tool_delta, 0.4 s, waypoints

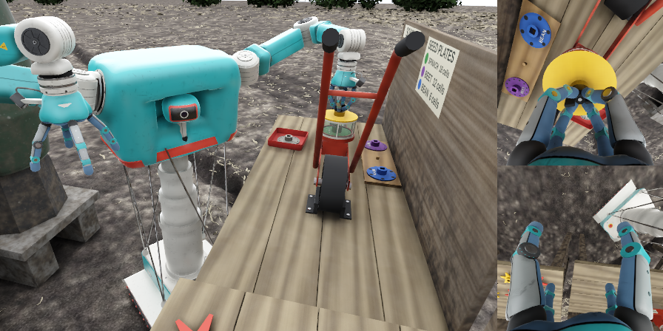R -332 285 563, 0 100 -1, 78 0 63, 126, tips 0 -73 123, 72 0 123, 0 72 123, -72 0 123. L 317 339 1056, -1 100 -1, -46 -1 -89, 12, tips 0 12 122, 12 0 122, 0 -13 122, -12 0 122. Base. Camera 1302, 1 47 88, 100 -1 0

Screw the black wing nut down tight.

R500500500 L500500499500500501504t500503500i503500501m500497500r497500501 B500500500
